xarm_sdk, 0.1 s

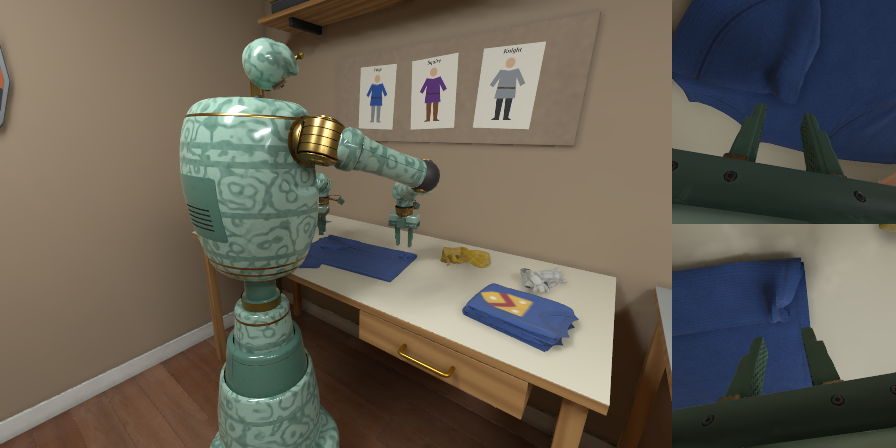R 536 -208 882, 7 0 -100, 19 -98 2, 36. L 441 145 884, 0 0 -100, -86 -52 0, 36. Base. Camera -534 -789 1320, 72 63 -29, 66 -75 -1
right.set_servo_cartesian([535.7, -207.8, 882.4, 179.1, -4.0, 11.0])
right.set_gripper_position(279)
left.set_servo_cartesian([441.1, 144.8, 884.1, 179.9, 0.0, -58.8])
left.set_gripper_position(278)
base.move(0.0, 0.0, 0.0)

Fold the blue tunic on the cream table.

right.set_servo_cartesian([535.7, -208.5, 889.9, 178.9, -3.5, 11.8])
left.set_servo_cartesian([439.6, 144.0, 891.6, 179.3, -0.2, -59.6])
base.move(0.3, 0.0, 0.0)
